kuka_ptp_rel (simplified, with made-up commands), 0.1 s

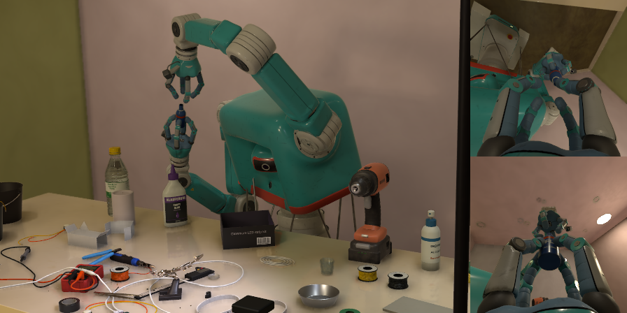R joints 11 -1 -14 132 142 -46 62, 335 -111 886, 8 43 90, 57 72 -40, 21, tips 0 -16 123, 18 0 123, 0 19 122, -17 0 123. L joints 148 46 -81 96 -37 71 71, 342 -51 966, -8 -42 -90, 98 -21 2, 32, tips 0 23 123, 23 0 123, 0 -23 123, -23 0 123. Torso joints 143. Camera 1139 1988 1238, -41 -89 -21, -90 43 -4

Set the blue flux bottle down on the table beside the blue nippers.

R: GRIP(6.9)
L: PTP_REL {A1 0.01, A2 -0.48, A3 -0.04, A4 -0.30, A5 -0.09, A6 -0.18, A7 0.09}
L: GRIP(32.8)
